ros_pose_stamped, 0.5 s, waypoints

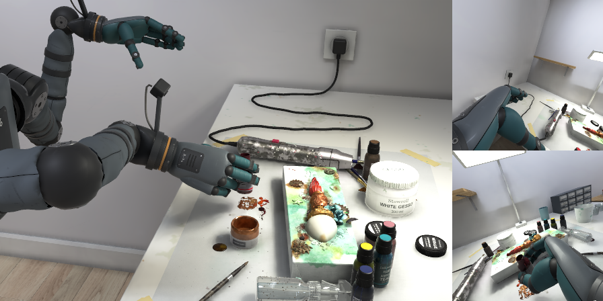R 497 156 78, 56 63 -54, 81 -57 16, 20, tips 16 27 124, 23 61 125, 5 63 125, -10 43 56, -22 41 51. L 260 442 200, 78 -39 -49, -57 -77 -29, 96, tips 15 12 123, 21 -106 124, 4 -106 125, -13 -107 122, -28 -104 102. Camera 620 -708 548, -16 88 -44, 98 19 1
right_pose: {position: {x: 0.4971, y: 0.1564, z: 0.0782}, orientation: {x: -0.760, y: -0.437, z: -0.454, w: 0.156}}
right_gripper: {position: 0.0203}
right_thumb: {thumb_x: 0.0157, thumb_y: 0.0267, thumb_z: 0.1239}
right_index: {index_x: 0.0231, index_y: 0.0613, index_z: 0.1252}
right_middle: {middle_x: 0.0047, middle_y: 0.0627, middle_z: 0.1247}
right_ring: {ring_x: -0.0101, ring_y: 0.0430, ring_z: 0.0558}
right_little: {little_x: -0.0217, little_y: 0.0414, little_z: 0.0512}
left_pose: {position: {x: 0.2596, y: 0.4423, z: 0.1996}, orientation: {x: 0.794, y: -0.340, z: 0.503, w: 0.033}}
left_gripper: {position: 0.0960}
left_thumb: {thumb_x: 0.0150, thumb_y: 0.0120, thumb_z: 0.1231}
left_index: {index_x: 0.0211, index_y: -0.1056, index_z: 0.1242}
left_middle: {middle_x: 0.0040, middle_y: -0.1062, middle_z: 0.1253}
left_ring: {ring_x: -0.0126, ring_y: -0.1069, ring_z: 0.1215}
left_little: {little_x: -0.0282, little_y: -0.1044, little_z: 0.1022}

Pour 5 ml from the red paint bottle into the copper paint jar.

right_pose: {position: {x: 0.5091, y: 0.0986, z: 0.1014}, orientation: {x: -0.750, y: -0.542, z: -0.376, w: 0.043}}
right_gripper: {position: 0.0054}
right_thumb: {thumb_x: 0.0172, thumb_y: 0.0576, thumb_z: 0.1120}
right_index: {index_x: 0.0211, index_y: 0.0469, index_z: 0.1194}
right_middle: {middle_x: 0.0049, middle_y: 0.0472, middle_z: 0.1178}
right_ring: {ring_x: -0.0102, ring_y: 0.0433, ring_z: 0.0555}
right_little: {little_x: -0.0211, little_y: 0.0409, little_z: 0.0516}
left_pose: {position: {x: 0.2597, y: 0.4425, z: 0.1995}, orientation: {x: 0.794, y: -0.340, z: 0.503, w: 0.032}}
